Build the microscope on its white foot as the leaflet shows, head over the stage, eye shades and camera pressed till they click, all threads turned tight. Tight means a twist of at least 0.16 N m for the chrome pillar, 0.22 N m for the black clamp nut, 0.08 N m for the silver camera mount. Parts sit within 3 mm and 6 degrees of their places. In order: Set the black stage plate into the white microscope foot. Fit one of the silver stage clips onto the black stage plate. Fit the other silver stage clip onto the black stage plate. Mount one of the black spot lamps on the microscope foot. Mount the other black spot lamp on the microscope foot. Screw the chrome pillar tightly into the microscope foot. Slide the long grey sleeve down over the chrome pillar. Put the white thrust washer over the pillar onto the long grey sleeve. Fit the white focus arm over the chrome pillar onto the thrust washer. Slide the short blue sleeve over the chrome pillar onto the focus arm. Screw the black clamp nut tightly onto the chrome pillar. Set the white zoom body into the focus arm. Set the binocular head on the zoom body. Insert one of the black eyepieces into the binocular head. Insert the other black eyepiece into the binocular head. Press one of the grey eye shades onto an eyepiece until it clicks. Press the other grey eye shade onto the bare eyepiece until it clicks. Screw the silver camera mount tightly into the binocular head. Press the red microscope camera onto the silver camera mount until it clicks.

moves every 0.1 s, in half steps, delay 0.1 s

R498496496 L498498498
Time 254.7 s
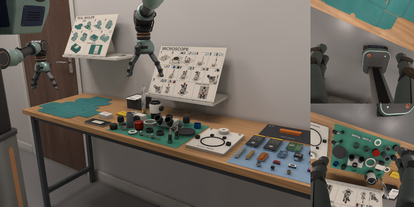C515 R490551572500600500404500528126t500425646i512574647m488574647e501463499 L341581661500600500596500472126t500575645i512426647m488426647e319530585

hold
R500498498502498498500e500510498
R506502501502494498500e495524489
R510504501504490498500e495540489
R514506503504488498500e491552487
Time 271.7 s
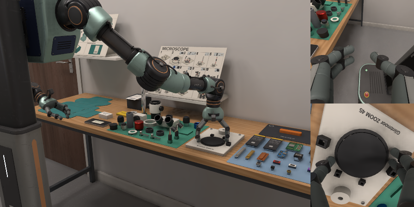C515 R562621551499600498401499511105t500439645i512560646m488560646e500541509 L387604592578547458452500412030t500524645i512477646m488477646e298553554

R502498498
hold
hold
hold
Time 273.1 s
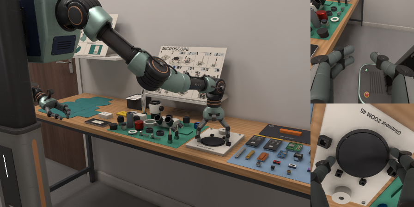C515 R563621551499600498401499511105t500439645i512560646m488560646e500540509 L387604592578547458452500412030t500524645i512477646m488477646e298553554

R463442511500482498500t500511500i500488500m500487500
R438440518502472500500t500507500i500488500m500487500
R423444525502468500500t500505500i500488500m500487500
R415446528500464500500t500505500i500488500m500487500
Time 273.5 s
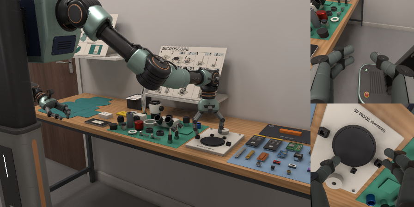C515 R556611553500600498400500499080t500450645i512547646m488546646e500537499 L387604592578547458452500412030t500524645i512477646m488477646e299553554

R411454530500460502500t500507500i500488500m500488500
R406460533502458502500t500509500i500488500m500488500
R402474533502456502500t500509500i500488500m500488500
R403486531500456502500t500512500i500488500m500489500
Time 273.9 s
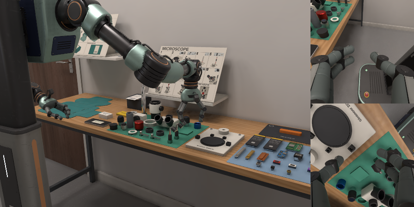C515 R537601560500600499404500471059t500457645i512533647m488531646e500534491 L387604592578547458452500412030t500524645i512477646m488477646e298553554

R400500533500456502500t500512500i500488500m500490500
R404512533502458500500t500512500i500495500m500496500
R404526533502458500500t500512500i500495500m500496500
R411534530500460500500i500499500m500501500
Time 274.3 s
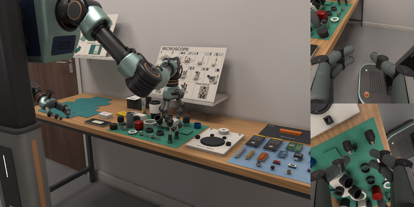C515 R517601567500600499418500442033t500470645i512521647m488520646e491544492 L387604592578547458452500412030t500524645i512477646m488477646e298553554

R419540528500464500500t500507498i500491498m500492498
R429542525500468500500t500502500i500498500m500499500
R450538517500478500500t500506498i500495498m500495499
R469532509500486502500t500517494i500489496m500489496
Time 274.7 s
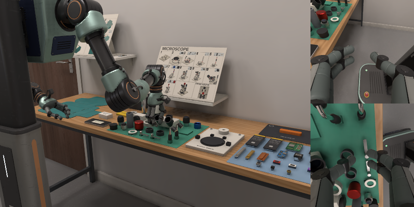C515 R500610573500600500437500423020t500479644i512516646m488516645e471558499 L387604592578547458452500412030t500524645i512477646m488477646e298553554

R486518503t500501500i500499500m500499500
Rt500506498i500495499m500495499
Rt500492504i500508503m500508503
Rm500506502
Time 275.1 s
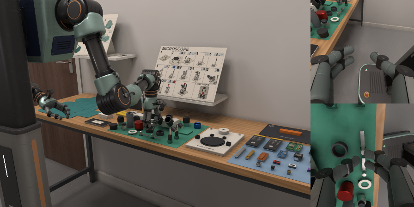C515 R496614574500600499442499419008t500486643i512511645m488512644e465561501 L387604592578547458452500412030t500524645i512477646m488477646e298553554

hold
hold
R500500500
R502500500
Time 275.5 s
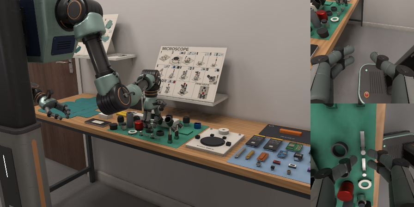C515 R496614574499600500442499419019t500482645i512517647m488517646e465561501 L387604592578547458452500412030t500524645i512477646m488477646e298553554

hold
hold
hold
R500514498502500498500
